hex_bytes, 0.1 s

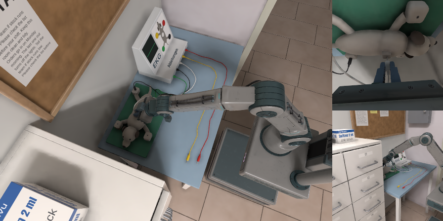R -166 895 372, -62 76 18, -28 0 -96, 11. Base. Camera 1022, -3 92 39, 100 3 0

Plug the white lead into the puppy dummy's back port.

81E804813800800800FFF800800800
